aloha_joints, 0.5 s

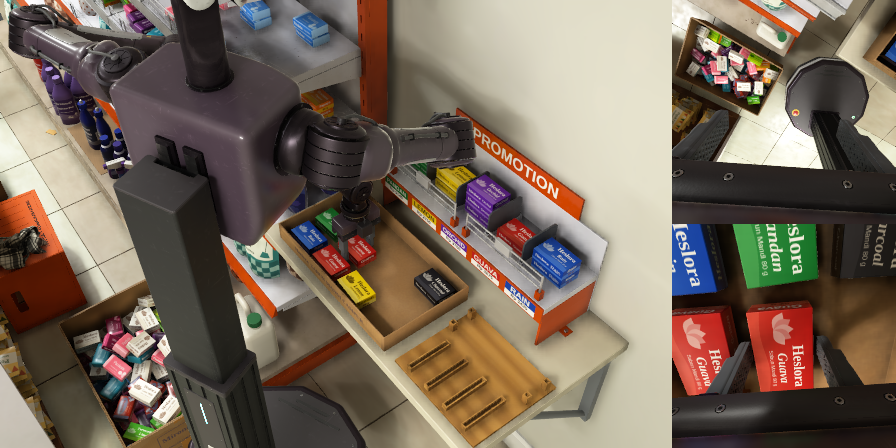R joints 65 21 -117 88 -52 -22 89, 359 -81 847, 0 0 -100, 91 -41 0, 65. L joints 105 86 -128 141 -74 -17 142, 260 292 1058, 0 0 -100, 0 -100 0, 110. Torso joints 923. Base. Camera -718 -750 2240, 58 39 -72, 52 -86 -5
[1.824, 1.495, -2.236, 2.456, -1.286, -0.304, 2.481, 1.00, 1.138, 0.369, -2.049, 1.529, -0.915, -0.378, 1.555, 0.59, 0.923, 0.000, 0.000, 0.000]

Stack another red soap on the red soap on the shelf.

[1.824, 1.495, -2.236, 2.456, -1.285, -0.304, 2.481, 1.00, 1.137, 0.369, -2.045, 1.528, -0.919, -0.379, 1.561, 0.47, 0.923, 0.000, 0.000, 0.000]
